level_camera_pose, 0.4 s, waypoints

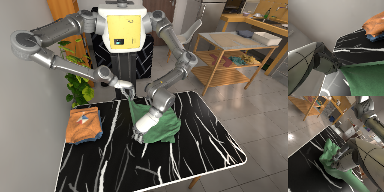R -67 596 636, 21 97 -13, 96 -17 23, 0, tips 17 43 135, 27 54 136, 7 52 136, -11 52 132. L 0 596 353, -9 99 -8, 72 13 68, 0, tips 20 -55 130, 28 -57 137, 6 -45 132, -11 -51 132. Base. Camera 1461, 3 67 74, 100 -4 0
R483649409521597487596483523000t500500500i500500500m500500500r500500500 L500649338491599492572513568000t500500500i500500500m500500500r500500500 B500500500

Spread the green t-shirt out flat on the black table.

R475658407519597487596484523000t507546472i490473485m498486492 L492658336492599492569511572000t504469480i489530484m499507496
